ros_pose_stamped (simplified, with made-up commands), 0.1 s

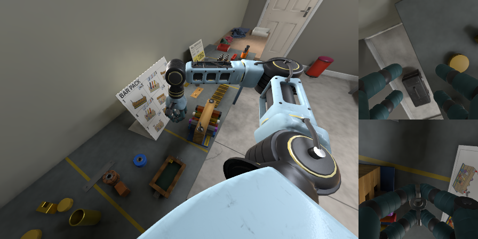R 424 -248 158, 0 1 -100, 79 62 1, 0, tips 18 -7 130, 19 7 131, -19 7 131, -19 -7 131. L 401 511 181, 0 0 -100, 1 -100 0, 38, tips 19 27 131, 19 -26 131, -19 -27 131, -19 27 132. Base. Head -35 50. Camera 116 -44 579, 53 -38 -76, -58 -81 0
right_pose: {position: {x: 0.4239, y: -0.2478, z: 0.1583}, orientation: {x: -0.438, y: -0.899, z: -0.005, w: 0.001}}
right_gripper: {position: 0.0000}
right_thumb: {thumb_x: 0.0183, thumb_y: -0.0072, thumb_z: 0.1297}
right_index: {index_x: 0.0186, index_y: 0.0066, index_z: 0.1307}
right_middle: {middle_x: -0.0186, middle_y: 0.0073, middle_z: 0.1310}
right_ring: {ring_x: -0.0186, ring_y: -0.0066, ring_z: 0.1311}
left_pose: {position: {x: 0.4008, y: 0.5106, z: 0.1809}, orientation: {x: -1.000, y: -0.003, z: -0.002, w: 0.000}}
left_gripper: {position: 0.0377}
left_thumb: {thumb_x: 0.0186, thumb_y: 0.0275, thumb_z: 0.1307}
left_index: {index_x: 0.0186, index_y: -0.0264, index_z: 0.1309}
left_middle: {middle_x: -0.0186, middle_y: -0.0271, middle_z: 0.1312}
left_ring: {ring_x: -0.0186, ring_y: 0.0275, ring_z: 0.1315}
base: {forward: 0.0000, left: 0.0000, turn_left: 0.000}
head: {pan: -0.618, tilt: 0.867}

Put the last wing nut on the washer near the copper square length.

right_pose: {position: {x: 0.4207, y: -0.3206, z: 0.1579}, orientation: {x: -0.438, y: -0.899, z: 0.000, w: 0.002}}
right_thumb: {thumb_x: 0.0192, thumb_y: 0.0198, thumb_z: 0.1116}
right_index: {index_x: 0.0186, index_y: -0.0340, index_z: 0.0930}
right_middle: {middle_x: -0.0186, middle_y: -0.0346, middle_z: 0.0911}
right_ring: {ring_x: -0.0186, ring_y: 0.0351, ring_z: 0.0922}
left_pose: {position: {x: 0.4007, y: 0.5105, z: 0.1809}, orientation: {x: -1.000, y: -0.003, z: -0.002, w: 0.002}}
left_gripper: {position: 0.0382}
left_thumb: {thumb_x: 0.0187, thumb_y: 0.0277, thumb_z: 0.1307}
left_index: {index_x: 0.0186, index_y: -0.0268, index_z: 0.1310}
left_middle: {middle_x: -0.0186, middle_y: -0.0274, middle_z: 0.1312}
left_ring: {ring_x: -0.0186, ring_y: 0.0274, ring_z: 0.1316}
head: {pan: -0.615, tilt: 0.867}
